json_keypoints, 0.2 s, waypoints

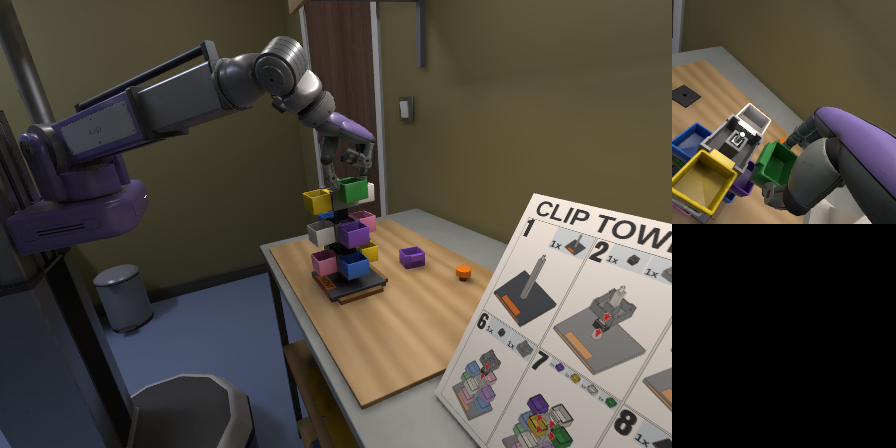R 590 -459 256, 1 0 -100, 100 8 1, 24, tips 15 15 122, 15 75 123, 7 33 70, -8 29 64, -17 31 57. Base. Camera 342 -1020 395, 33 88 -34, 92 -38 -10
{"arm": {"points": [589.7, -459.4, 375.7, 568.5, -460.7, 255.6, 612.1, -457.3, 255.8], "thumb": [15.1, 15.1, 121.9], "index": [14.8, 75.0, 122.9], "middle": [7.0, 32.8, 70.1], "ring": [-7.6, 29.0, 64.4], "little": [-16.7, 31.1, 56.7]}, "base": [0.0, 0.0, 0.000]}

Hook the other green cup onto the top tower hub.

{"arm": {"points": [590.7, -454.1, 372.2, 577.3, -454.8, 252.1, 605.4, -452.7, 252.3], "thumb": [15.4, 28.2, 119.8], "index": [16.3, 60.9, 121.1], "middle": [6.9, 32.4, 70.9], "ring": [-7.9, 29.2, 62.7], "little": [-16.1, 31.0, 57.5]}}
